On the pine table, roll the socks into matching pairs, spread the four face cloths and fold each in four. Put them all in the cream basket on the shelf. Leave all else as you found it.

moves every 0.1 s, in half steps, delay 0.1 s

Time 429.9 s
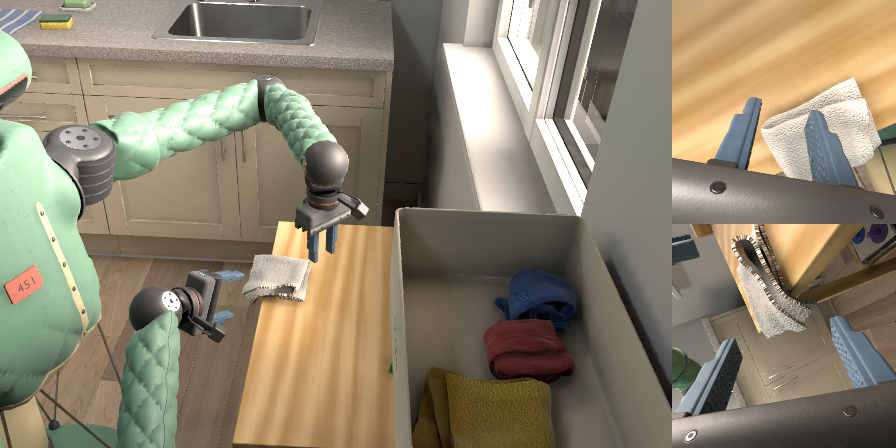C534 R452721511550544574475590464074e428724349 L496714535499600500425499434037e456678653

hold
L498496500
hold
hold
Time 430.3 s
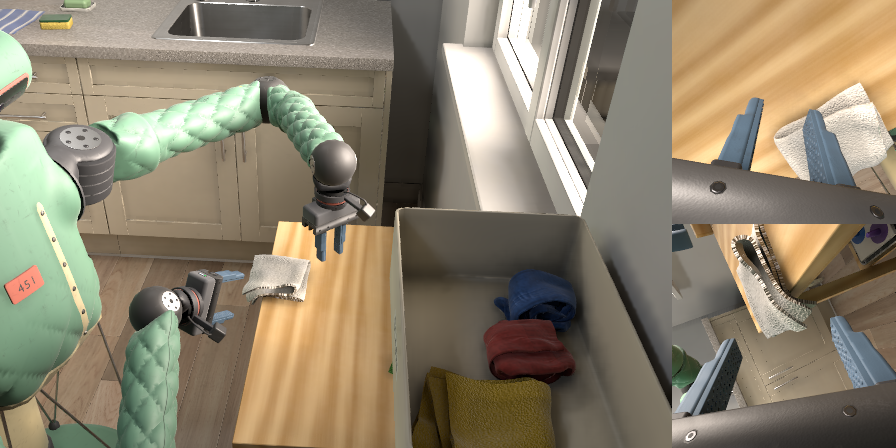C534 R452721511550544574475590464074e428724349 L499713535499600500421500439034e458678652

R498498500
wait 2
R508506516500500500515 L515496496499514498500
R520516536500500500530e521514534 L532494493499526498500
R529522548e526518545 L540494495499532498500
R531522549500500500514e526518545 L540496495499532498500
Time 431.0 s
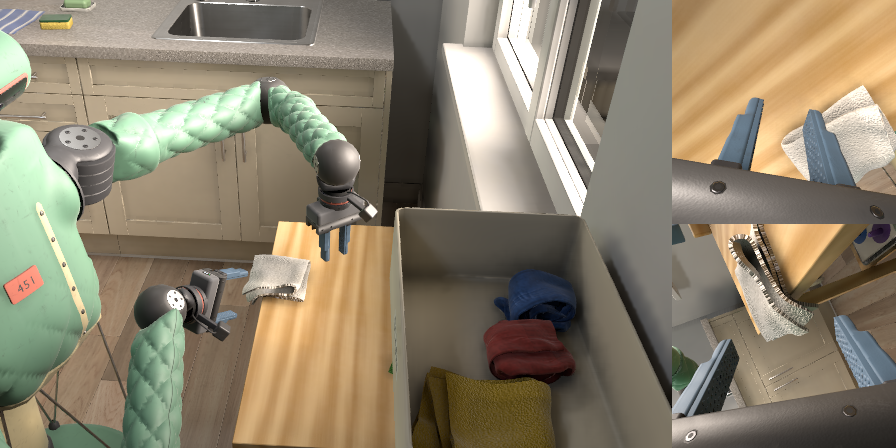C534 R455723515550544574475590464090e430726352 L502713535500600500416500446034e459679651

R526520545e523518543 L537496492499532498500
R525520541e519516540 L538498489500534498500
R524520537e514514536 L536498486501534496500
R523520534e512514534 L537502484501532496500
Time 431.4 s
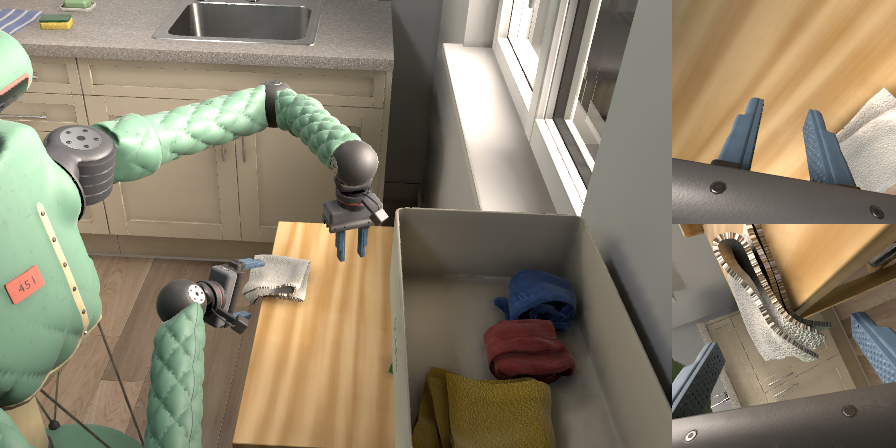C534 R461728525550544574475590463104e435730362 L511713533501600499405500468034e462679648

R518516529e510512527 L537504482501532496500
R511510521500500500480e507508520 L536506478500532498500
R502502509e504502509 L535506474499532498500
R494496499500500498460e500500498 L534508471499532498500
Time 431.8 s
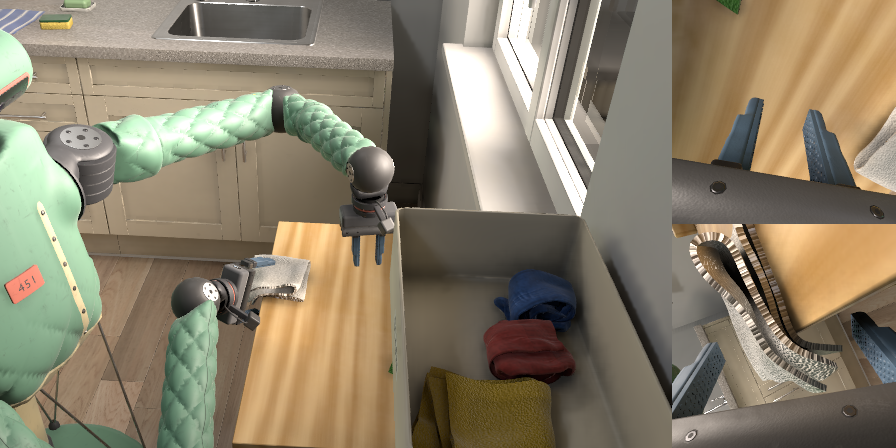C534 R465732531550544574475590463104e437732368 L519715530502600499400502491034e467681643

R489494493500500498460 L534510471501532496500
R490492491500500500460 L534510469501532496500
R489492493500500500460 L534510471500532498500
R489492495500500500460 L529510472500532498500
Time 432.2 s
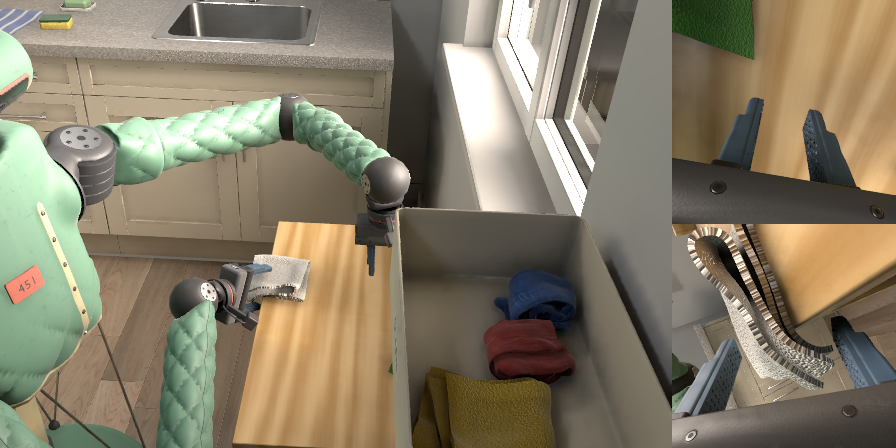C534 R464731531550544574475590463064e437733367 L527717524504600498401504515034e472683637

R491494496500500500460 L527508474501532496500
R493492494500500500460 L525508473499532496500
R493492496500500500463 L523508475499532498500
R495492497 L520506478500532498500
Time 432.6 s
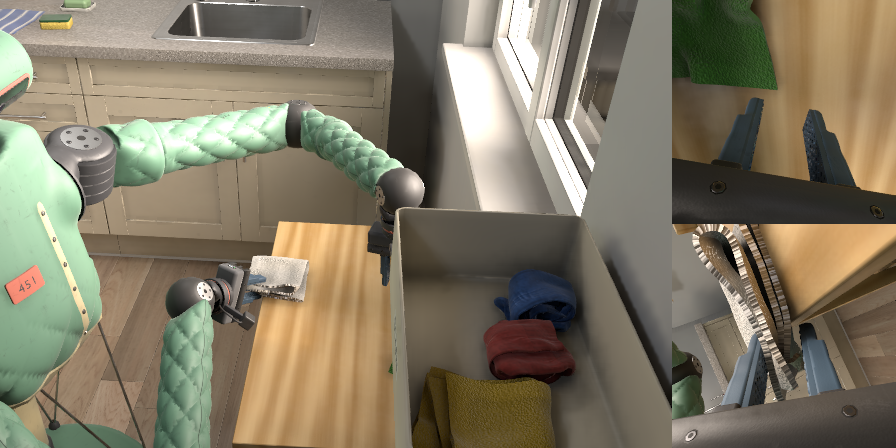C534 R463730530550544574475590463019e437733367 L534720519505600497407505537034e477685632

R497494497 L517504481501534496500e515500481
R497494497 L512502486501530496500
R496494499 L506498493500518498500
L501498496500508500500
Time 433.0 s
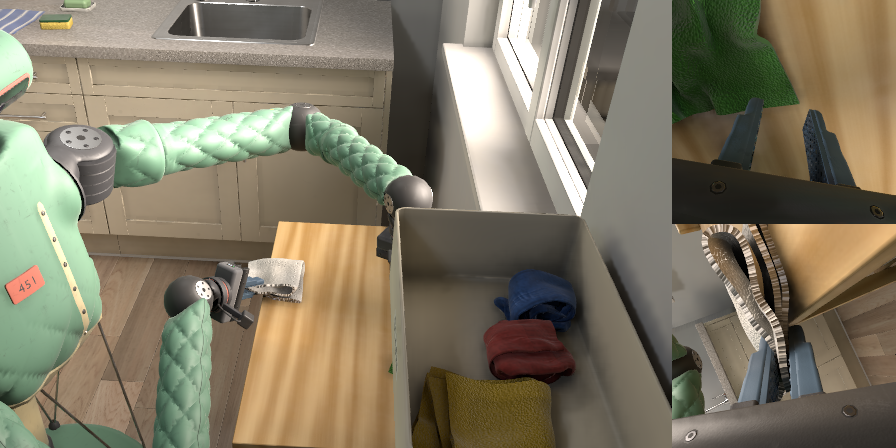C534 R462729529550544574475590463010e437732367 L538721515506600496419507558034e479685628

hold
hold
R500480500495500503500e520468503 L494512501500504500500
R500462500490500506500e539442508 L493528502500508500500
